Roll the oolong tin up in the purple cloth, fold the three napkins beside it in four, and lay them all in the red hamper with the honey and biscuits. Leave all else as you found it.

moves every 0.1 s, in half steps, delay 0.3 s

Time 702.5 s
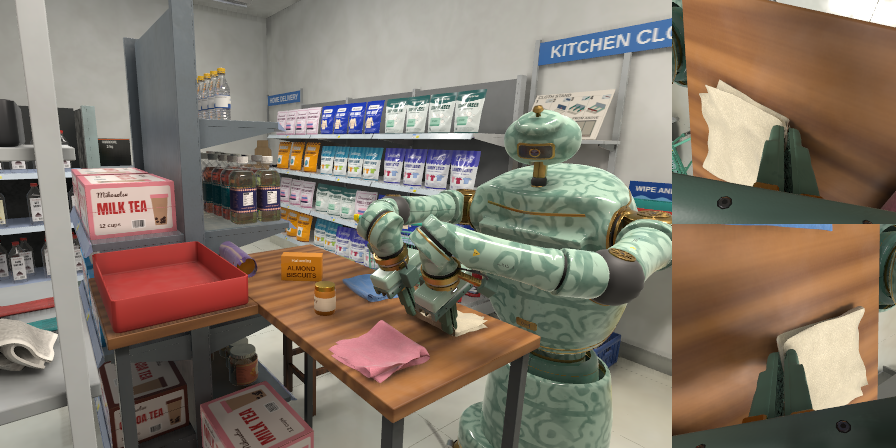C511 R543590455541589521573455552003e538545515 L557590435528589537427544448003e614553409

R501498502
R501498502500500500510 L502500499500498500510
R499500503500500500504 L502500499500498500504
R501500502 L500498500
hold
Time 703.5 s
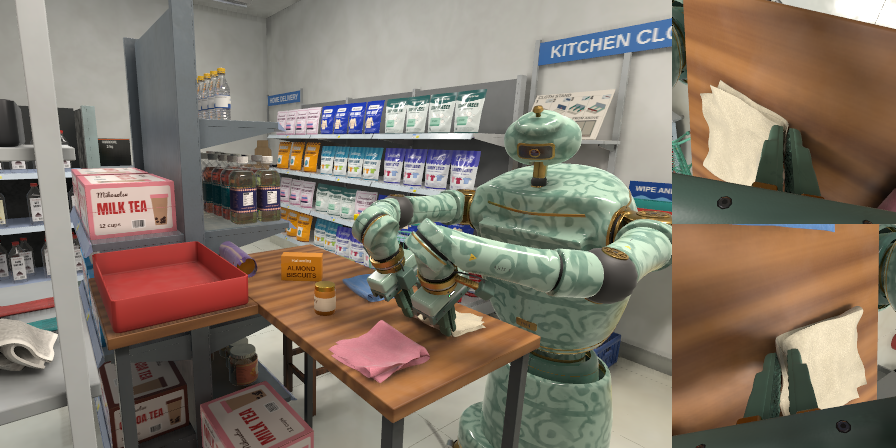C511 R542590455542588522572453551009e540544512 L557590435529588538428546448004e613553411

hold
R503498501500500500505 L502498499500500500505
hold
hold
R500496500 L498496501e500490500
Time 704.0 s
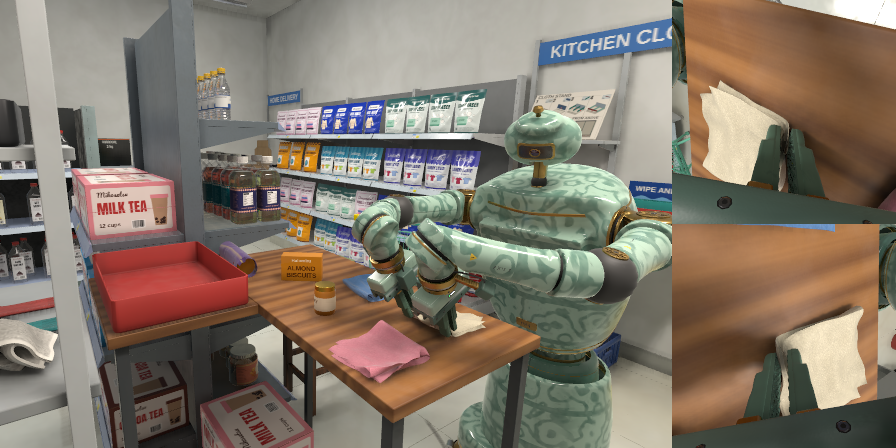C511 R542590455542588522572453551009e540544512 L557590435529588538428546448014e613553411

R497492497499500503500 L497492499499500503500e499484498
R494486496498500505500 L494488496497500503500e500484500
R491482495496500506500 L493484494497500503500e497482503
R489478494496500506500 L491478493496500506500
R488472492493500509500 L489470494493500509500
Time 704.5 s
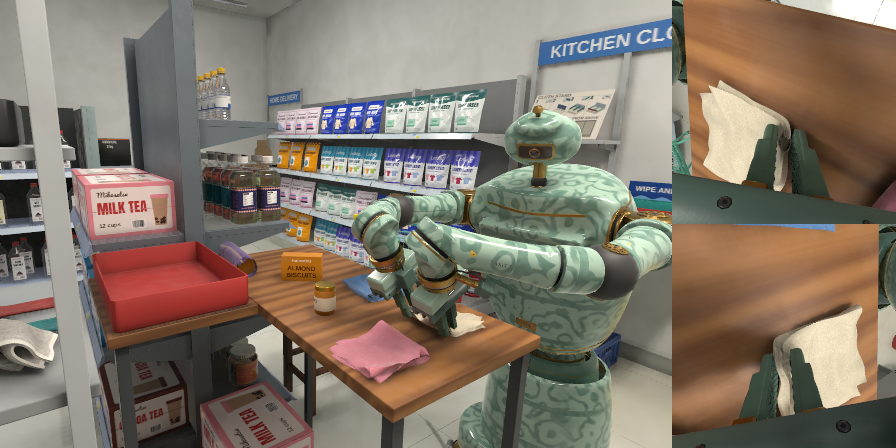C511 R542589454541589521572454551014e540544512 L556590434528588538427545448014e613551411

R490470491491500510500 L491468493492500512500
R489470494491500510507 L489468494492500512507
R491472495492498512500 L490472491490498513500
R492478497491494516510 L491476488487496511510
R492480501490492517500 L495480487485492512500
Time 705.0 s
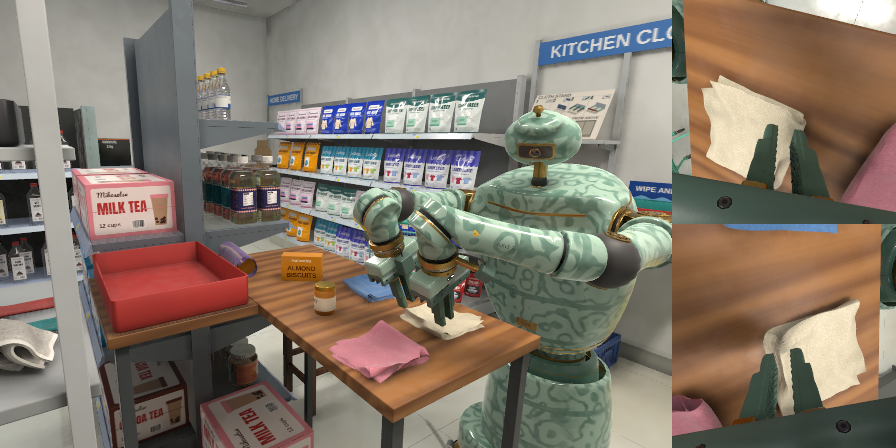C511 R539583452535592516576462554014e541540512 L553583432521592533424536446014e613546411

R490482506490492517505 L496482484485492512505
R488484509491492516500 L499484481485492510500
R488486509491492516505 L502484478487490510505
R487488511491492516500 L505486474487490511500
R486488514491492516504 L508488471485492512505
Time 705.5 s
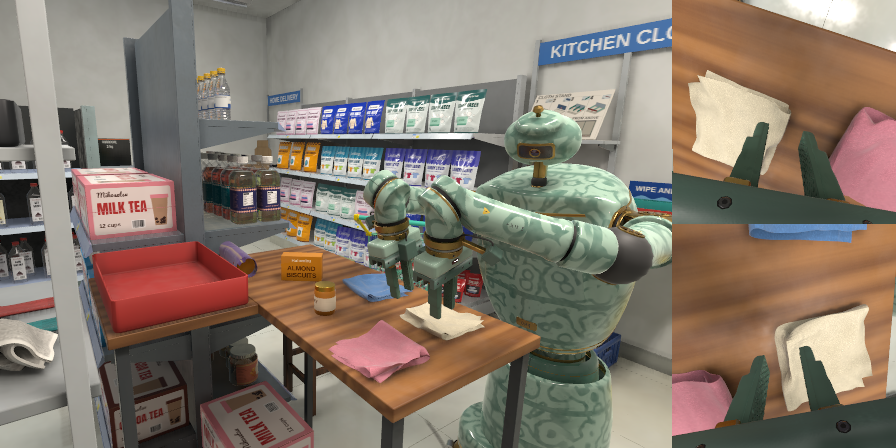C511 R535577453518598509576480561030e537535518 L551577428508598520425520437030e616543408

R483490516491492516500 L510492470485492510500
R483494517491492516500 L510494470485492510500
R488496513492494512500 L508496477488494509500
R496498506
L502498499
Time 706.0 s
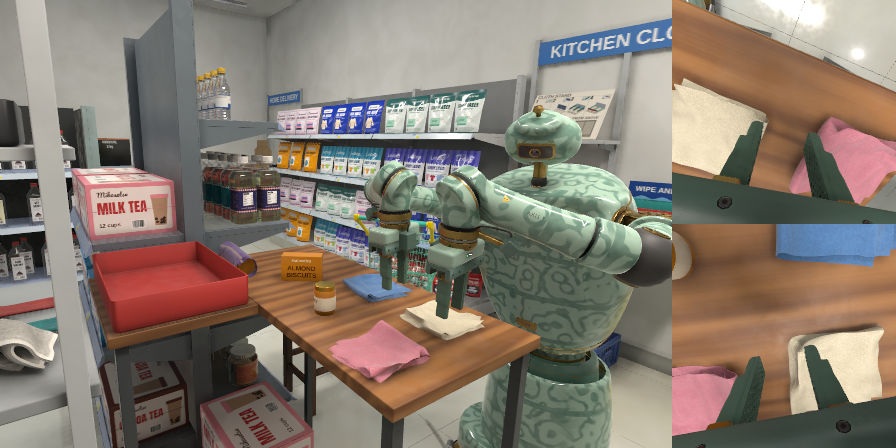C511 R531575456502600502573497568039e532534526 L552575420497600507429503430040e622543402

hold
hold
R506498498500490500500 L507498497
R510502494500476500500 L514498492503500501500
R513504490501466502500 L519496488503500503500
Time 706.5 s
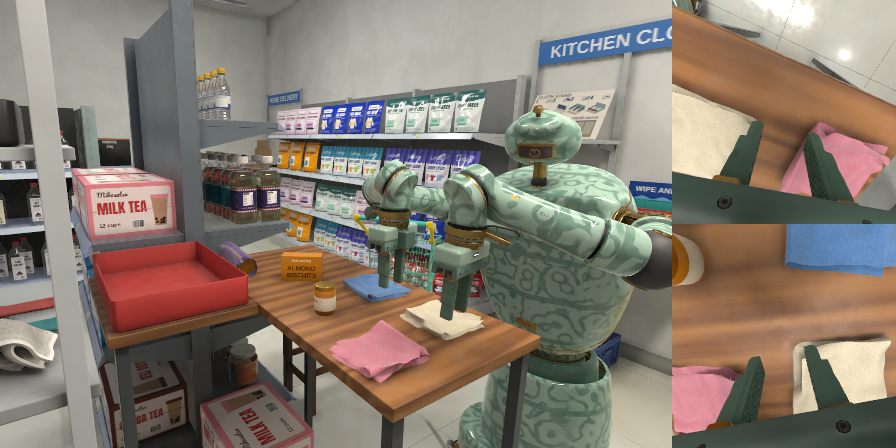C511 R530575457500600500573500569039e532534528 L553575419495600505430500429040e623543401

R513502490501462502503 L520496486505502502500
R514502492500462500500 L521496487505502502500
R514504492502462499500 L519496488503500503500
R515504490500464500500 L519496488503500503500
R515502490500464500500 L521496487503502503500
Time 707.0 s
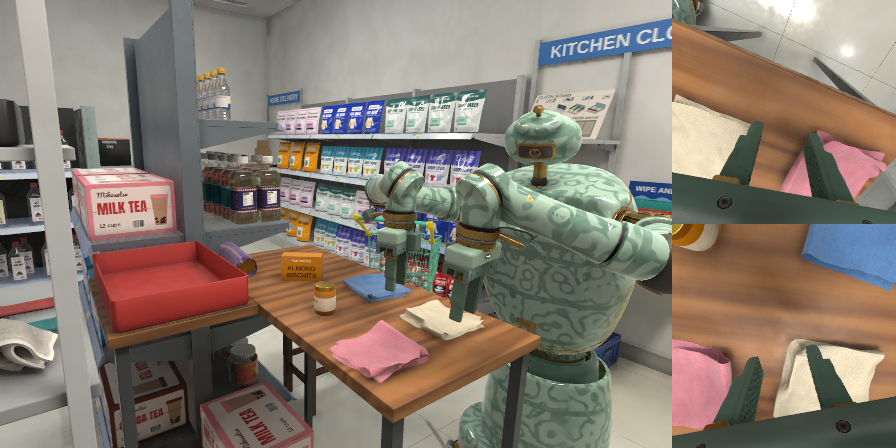C511 R533575455499600500552500585042e533534526 L557574416493599508429501429040e627544398

R514504492500464500500 L521496487503502503500
R513504490500464500500 L519496488503500503500
R515502490500462500500 L519498488505500502500
R515502490500462500500e505504491 L520498486505502502500
R513502490500464500500 L520496486503502503500
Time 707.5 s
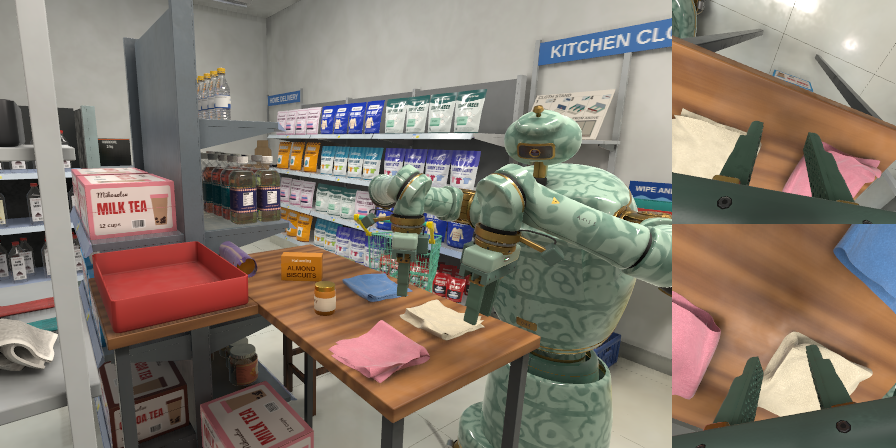C511 R536577452500600500521500598042e534533524 L562573412490599511429501430040e633545394

R513504490500464500500 L519496488503500503500
R516502491500462500500 L519496488
R516502491500462500503 L521496487503502503500
R513504490500464500500 L521496487503502503500
R513504490500464500500 L519496488505500502500
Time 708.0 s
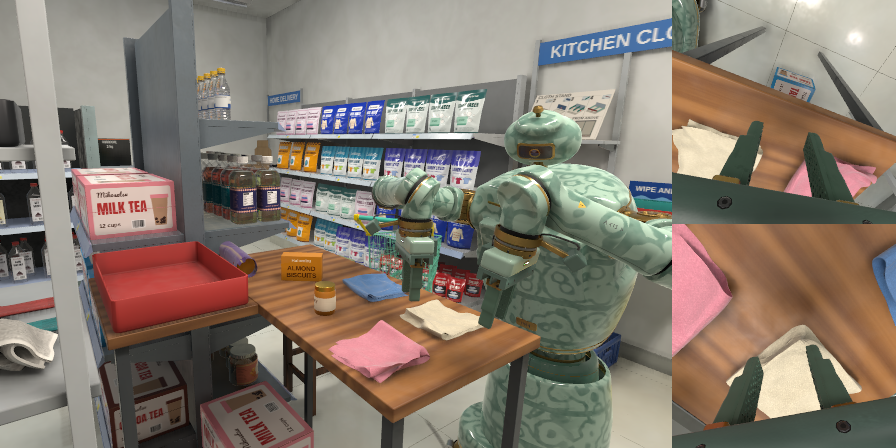C511 R540578449500600500485500599042e536533521 L567573408488598515428502430040e640547391

R513502490500464500500 L519496488
R513502490500464500500 L519496488503502503500
R510502494499472498500 L515496490
hold
R503500501500498500500
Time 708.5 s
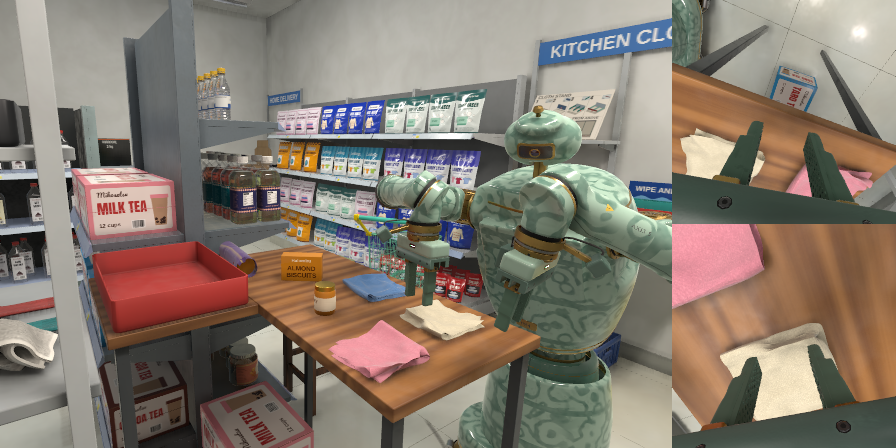C511 R543579446499600500453499588045e538532518 L572572405486597518428502431040e645548389

hold
hold
hold
R504516494500500500505
R508534488500498500510
